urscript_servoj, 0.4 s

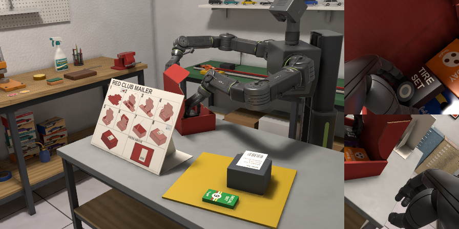R joints 98 48 -93 75 120 -61 -29, 608 -208 161, -7 14 -99, 62 78 7, 19, tips 13 23 105, 18 55 105, 3 55 105, -10 56 102, -23 58 92. L joints 81 45 -85 115 46 -81 88, 541 137 65, 4 -12 -99, -97 -24 -1, 44, tips 13 -9 105, 17 -65 105, 3 -66 106, -11 -65 102, -23 -61 92. Torso joints 656. Base. Camera 613 1641 645, 1 -93 -36, -100 0 -4
servoj([1.7060, 0.8446, -1.6173, 1.3100, 2.0928, -1.0589, -0.5003]) # right
rq_move(194) # right
set_thumb([0.013, 0.023, 0.105]) # right
set_index([0.018, 0.055, 0.105]) # right
set_middle([0.003, 0.055, 0.105]) # right
set_ring([-0.010, 0.056, 0.102]) # right
set_little([-0.023, 0.058, 0.092]) # right
servoj([1.4053, 0.7930, -1.4918, 2.0047, 0.8040, -1.4092, 1.5400]) # left
rq_move(116) # left
set_thumb([0.013, -0.009, 0.105]) # left
set_index([0.017, -0.065, 0.105]) # left
set_middle([0.003, -0.066, 0.106]) # left
set_ring([-0.011, -0.065, 0.102]) # left
set_little([-0.023, -0.061, 0.092]) # left
set_torso([0.656])
set_base([0.000, 0.000, 0.0000])

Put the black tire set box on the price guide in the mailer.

servoj([1.7044, 0.8448, -1.6172, 1.3103, 2.0932, -1.0577, -0.5010]) # right
set_thumb([0.013, 0.024, 0.104]) # right
set_index([0.018, 0.056, 0.105]) # right
set_little([-0.023, 0.059, 0.091]) # right
servoj([1.4273, 0.7568, -1.6365, 1.9675, 0.7379, -1.3682, 1.6449]) # left
rq_move(162) # left
set_thumb([0.014, -0.038, 0.099]) # left
set_index([0.017, -0.049, 0.102]) # left
set_middle([0.003, -0.058, 0.104]) # left
set_ring([-0.010, -0.061, 0.102]) # left
set_little([-0.023, -0.060, 0.092]) # left
set_torso([0.657])
set_base([0.000, 0.000, 0.0002])
